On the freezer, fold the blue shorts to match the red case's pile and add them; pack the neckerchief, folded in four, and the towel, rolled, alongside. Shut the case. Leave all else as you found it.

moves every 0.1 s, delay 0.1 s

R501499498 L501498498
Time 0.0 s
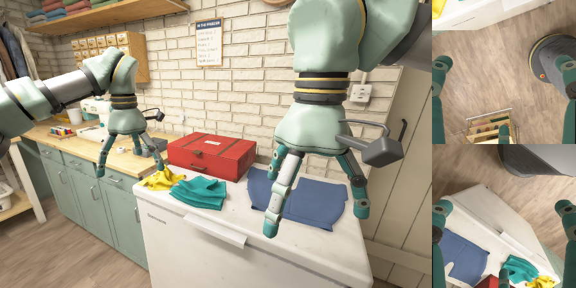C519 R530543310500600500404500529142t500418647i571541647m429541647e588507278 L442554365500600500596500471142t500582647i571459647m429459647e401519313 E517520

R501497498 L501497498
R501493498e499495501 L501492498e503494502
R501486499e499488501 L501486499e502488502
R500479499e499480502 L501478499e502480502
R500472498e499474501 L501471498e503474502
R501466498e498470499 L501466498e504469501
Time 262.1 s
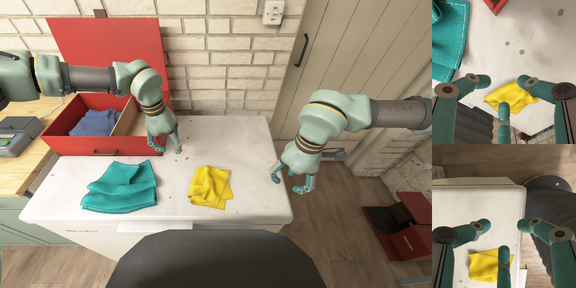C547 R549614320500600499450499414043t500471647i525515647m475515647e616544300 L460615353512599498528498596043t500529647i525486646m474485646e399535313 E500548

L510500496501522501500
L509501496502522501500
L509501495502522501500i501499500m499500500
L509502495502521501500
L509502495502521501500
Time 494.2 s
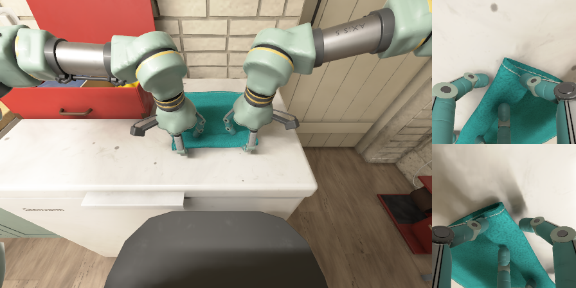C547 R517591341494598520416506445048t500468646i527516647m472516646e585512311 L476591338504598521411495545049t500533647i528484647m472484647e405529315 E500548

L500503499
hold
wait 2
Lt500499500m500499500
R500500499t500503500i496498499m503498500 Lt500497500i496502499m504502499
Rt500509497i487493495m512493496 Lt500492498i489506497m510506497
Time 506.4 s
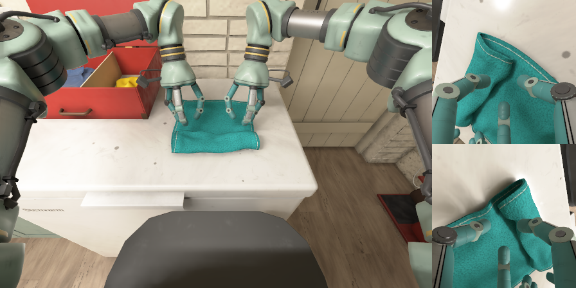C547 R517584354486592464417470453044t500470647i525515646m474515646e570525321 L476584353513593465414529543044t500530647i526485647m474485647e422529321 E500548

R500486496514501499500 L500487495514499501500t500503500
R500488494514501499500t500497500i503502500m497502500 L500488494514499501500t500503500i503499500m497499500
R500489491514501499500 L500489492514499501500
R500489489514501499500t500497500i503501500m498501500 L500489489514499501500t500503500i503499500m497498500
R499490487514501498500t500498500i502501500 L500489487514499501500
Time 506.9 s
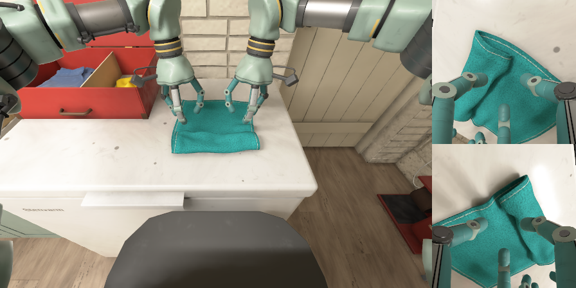C547 R517579352487598484416481450052t500466647i529517646m470517646e578520317 L476580352512598484413518547051t500534647i529483647m471483647e414525317 E500548

R499490485514501498500t500497500i503501500m498501500 L501490484514499502500t500503500i502498500m497498500
R499492483514501498500i502501500 L501492483514499502500
R499492482514501499500t500498500i502501500m497502500 L501493481514499502500t500503500i502498500
R500493482514500499500 L501493481514500501500t500502500
R500494482512500499500t500498500i502501500 L501494481512500501500t500502500i502499500m498499500
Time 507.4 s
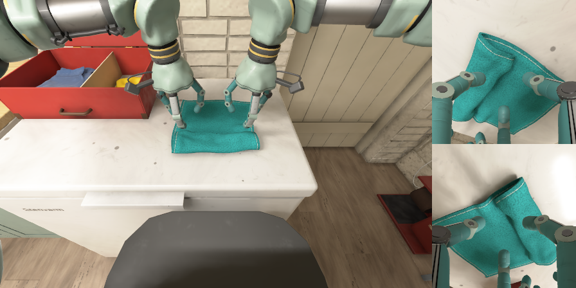C547 R516576347489599504415493448059t500462647i532518646m468519646e585515313 L476576346510599505412506548059t500538647i532481647m468481647e408522314 E500548

R500495484510500499500 L500495483510500501500
R499497486508501499500t500499500i501501500 L500496486508499501500
L500497491
hold
R500498498501500500500
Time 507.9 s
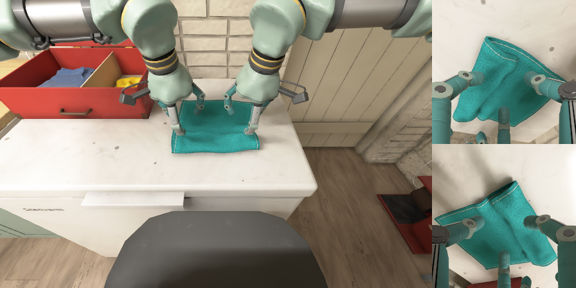C547 R516575342491598517414501448062t500461647i534519646m467519646e588512310 L476575341508598517412499548062t500539647i534481647m466480647e404520312 E500548

hold
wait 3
R500499499
R500499501 L500499501
L500499502
hold
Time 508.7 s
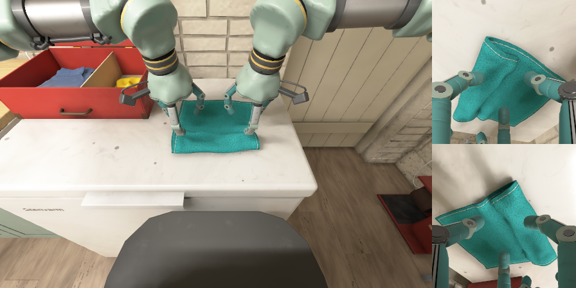C547 R516575343491598517414501448062t500461647i534519646m467519646e588512310 L476575342508598517412499548062t500539647i534480647m466480647e404520311 E500548

hold
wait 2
R500501497 L501500496
R500503495500500499500t500501500i499500500 L501503494501500501500
R501506492t500505499i495497499m505497499 L501506491
R501509490501500499500t500502500i498499500m502499500 L501509489501500501500
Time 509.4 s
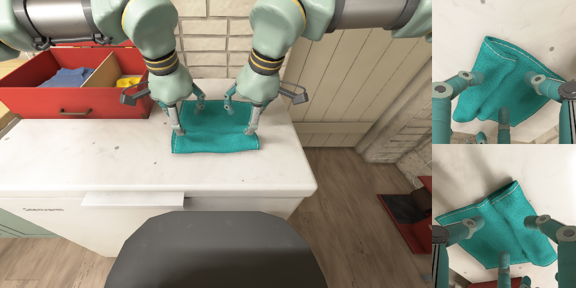C547 R516575342491598517414501448062t500461647i534520646m467519646e588512310 L476575341508598517412499548062t500539647i534480647m466480647e404520312 E500548

R501512489501500499500t500505499i494497499m506497499e500502501 L501511488501500501500
R501514489501500499500t500499500i501500500m499500500 L501513488
R501514491501500498500t500500501i500500501m500500501 L501514489501500502500
R501515492t500500501i500500501m500500501 L501515491
R500515494t500501500i500500501m500500501 L501515493500500502500
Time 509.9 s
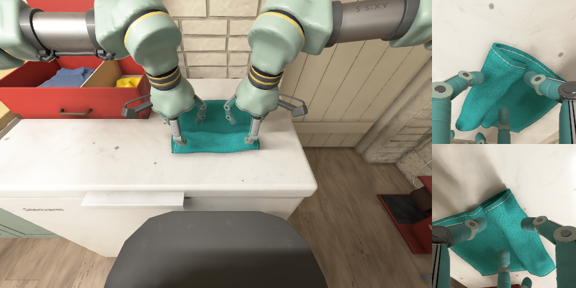C547 R517581339493598518414503448054t500464646i530518646m470517646e589513310 L477580337507598519412497548062t500539647i534480647m466480647e404522312 E500548

R500516496500500499500 L500516495
R500516498 L500516497
R500517498 L500516498
R500516499 L500516499
R500515499 L500515499
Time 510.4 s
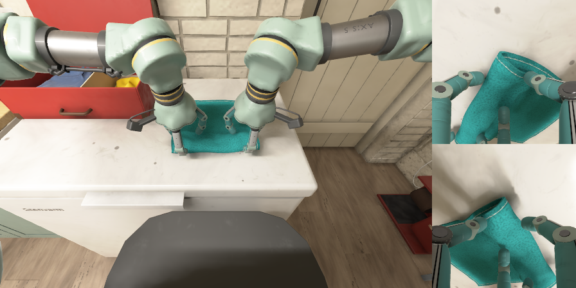C547 R517588337494598519415505448054t500465646i530518647m470517647e588516312 L477587336505598519412495547062t500539647i534480647m466480647e405526314 E500548

R500512499 L500513499
R501509499 L500510499
R500506499
hold
R500500499 L500500499
